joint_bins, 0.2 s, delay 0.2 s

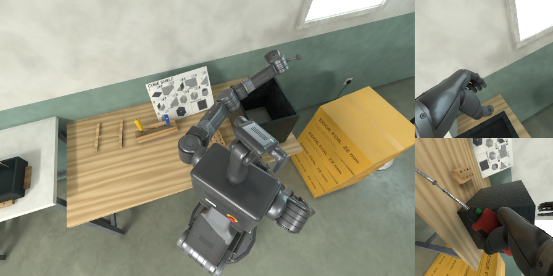R joints 27 17 -73 131 -8 -89 6, 318 27 920, 51 -24 -83, 48 88 5, 0, tips 19 38 119, 20 51 121, 6 31 98, -10 35 107, -24 47 99. L joints 83 7 -50 44 6 -76 76, 766 198 1170, 45 3 -89, -63 -70 -34, 48, tips 15 -16 125, 21 -78 126, 4 -78 125, -12 -78 122, -27 -81 110. Torso joints 357. Base. Camera -278 -88 2033, 41 31 -86, 58 -81 -2

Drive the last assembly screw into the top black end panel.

122 136 143 126 140 127 139 0 128 128 128 128 128 128 128 128 128 128 128 128 128 128 128 128 128 128 128 128 128 128 126 128 128 128 128 128 128 128 128 128 128 128 128 128 128 128 128 128 128 128
